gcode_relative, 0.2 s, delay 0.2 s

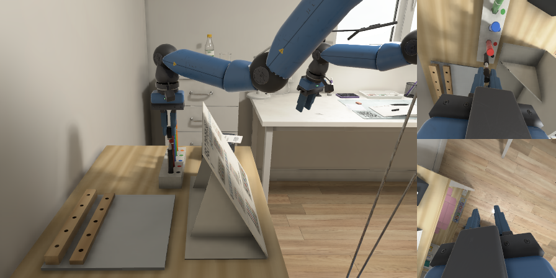R 657 81 980, 30 9 -95, 43 -90 5, 34. L 427 612 984, 0 -1 -100, -15 -99 1, 15. Base. Camera -605 642 1345, 93 -14 -35, -14 -99 1

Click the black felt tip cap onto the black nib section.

T2 G91 G1 X0.0 Y-0.1 Z-9.0 A0.0 B0.0 C0.0 S0.1
